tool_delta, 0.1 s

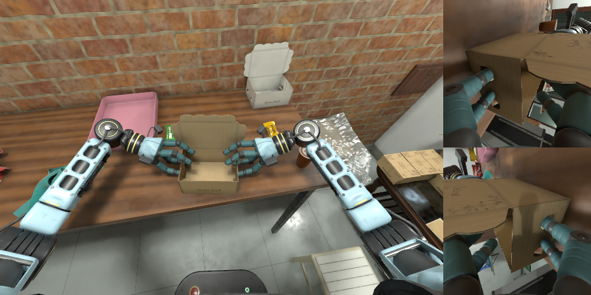R 38 477 317, -89 44 -13, 44 90 6, 58, tips 19 -38 131, 19 36 131, -19 43 130, -19 -38 131. L -113 476 319, 89 44 -13, 44 -90 -6, 59, tips 19 38 131, 19 -37 131, -19 -41 131, -19 38 131. Base. Head -2 52. Camera 546, 0 78 62, 100 0 0

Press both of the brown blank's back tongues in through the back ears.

R500498505502500500501t500500500i500500501m500492501r500500500 L500501505498500500498t500500500i500502501m500505500r500500500 B500500500
